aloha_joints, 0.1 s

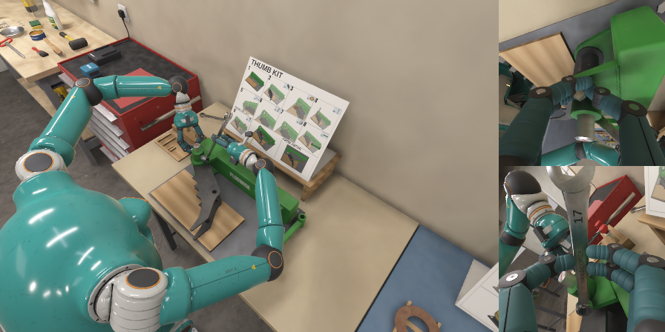R joints 66 35 -43 81 131 -42 69, 540 90 188, 5 100 -8, 68 -9 -73, 11, tips 0 -15 130, 12 13 131, -12 13 131. L joints 94 66 -77 88 -55 81 19, 475 168 126, -22 -41 -88, 93 -36 -7, 0, tips 0 10 144, 12 5 141, -12 -16 146. Torso joints 472. Base. Camera 63 -511 900, 48 45 -75, 68 -73 0
[1.637, 1.145, -1.336, 1.527, -0.956, 1.410, 0.325, 0.00, 0.000, 0.010, 0.144, 0.012, 0.005, 0.141, -0.012, -0.016, 0.146, 1.160, 0.603, -0.755, 1.416, 2.289, -0.740, 1.206, 0.09, 0.000, -0.015, 0.130, 0.012, 0.013, 0.131, -0.012, 0.013, 0.131, 0.472, 0.000, 0.000, 0.000]

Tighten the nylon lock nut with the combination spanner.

[1.637, 1.148, -1.336, 1.533, -0.957, 1.408, 0.327, 0.00, 0.000, -0.011, 0.133, 0.012, 0.012, 0.136, -0.012, 0.009, 0.134, 1.159, 0.603, -0.756, 1.423, 2.282, -0.734, 1.202, 0.00, 0.000, -0.007, 0.126, 0.012, 0.005, 0.127, -0.012, 0.004, 0.126, 0.472, 0.000, 0.000, 0.000]
